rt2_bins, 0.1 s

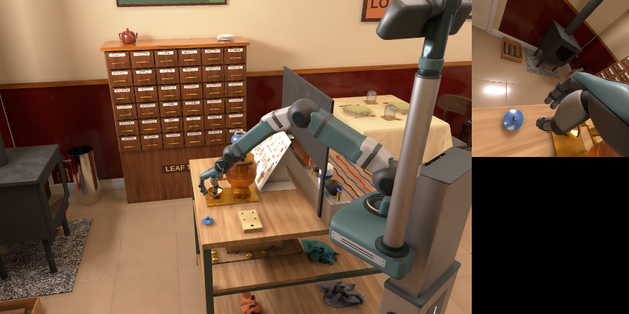R 720 230 139, 0 0 -100, 95 31 0, 30, tips 15 24 124, 21 69 125, 4 69 125. Base. Camera -423 1030 974, 69 -58 -43, -64 -77 -1

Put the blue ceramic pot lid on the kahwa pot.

0 126 132 116 128 128 129 175 128 128 128 128 128 128 128 128 128 128 128 128
